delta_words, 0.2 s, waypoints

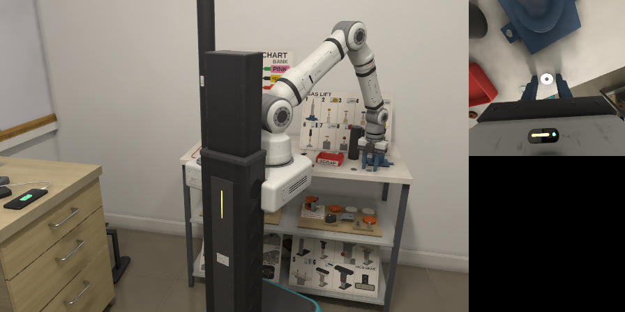R 568 591 1489, -1 100 0, 80 1 -60, 36. Base. Camera 606, 0 34 94, 100 0 0

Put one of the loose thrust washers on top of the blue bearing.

R left 1 down 3 tipaway 0 B500500500
